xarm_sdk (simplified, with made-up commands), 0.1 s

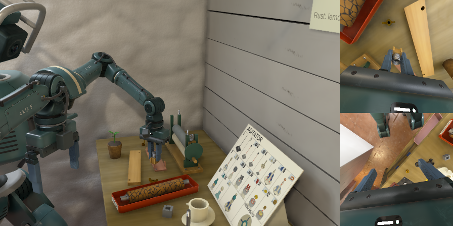R 283 -58 276, 0 0 -100, 0 100 0, 110. L 258 477 72, 0 0 -100, -99 12 0, 22. Base. Camera 809 -575 675, -40 86 -33, 91 42 1
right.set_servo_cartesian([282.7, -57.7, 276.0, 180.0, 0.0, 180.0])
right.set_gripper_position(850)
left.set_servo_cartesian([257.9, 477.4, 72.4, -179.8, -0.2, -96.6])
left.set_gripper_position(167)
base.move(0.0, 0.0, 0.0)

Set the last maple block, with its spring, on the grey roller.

right.set_servo_cartesian([282.7, -57.7, 275.8, 180.0, 0.0, 180.0])
left.set_servo_cartesian([251.6, 524.2, 102.8, -180.0, 0.0, -104.5])
left.set_gripper_position(0)
base.move(-0.1, 0.0, 0.0)
